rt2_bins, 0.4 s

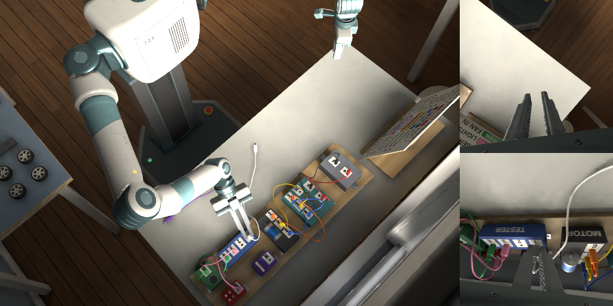R 647 -180 67, 69 -19 -70, 26 96 0, 12. L 426 474 212, 0 0 -100, -71 71 0, 21. Base. Camera 937 -375 1589, -33 21 -92, 68 73 -7

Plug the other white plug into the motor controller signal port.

0 126 128 130 127 127 128 202 128 128 128 128 128 128 213 128 128 128
